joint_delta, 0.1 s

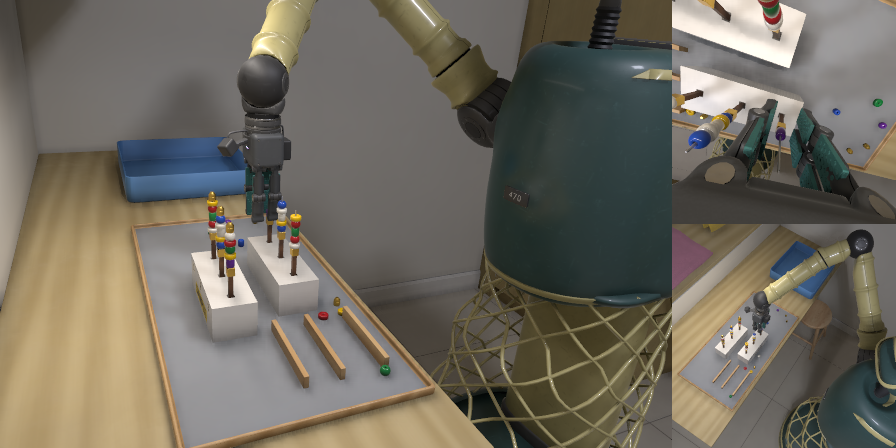R joints 144 30 28 116 -52 -53 53, 653 -196 137, 0 0 -100, -11 -99 0, 29. Torso joints 539. Camera 1023 678 499, -48 -79 -38, -87 50 6

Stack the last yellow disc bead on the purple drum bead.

R506500502500505494498500
